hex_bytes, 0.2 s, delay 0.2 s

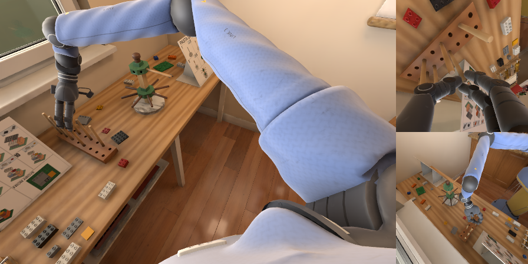R -533 521 479, -26 83 -49, 36 -39 -85, 0, tips 0 -10 175, 15 14 178, -15 2 174. Base. Camera 688, 0 76 65, 100 0 0

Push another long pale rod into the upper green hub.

79986F728800800800FFF8008008008007F47F7800800800800800800
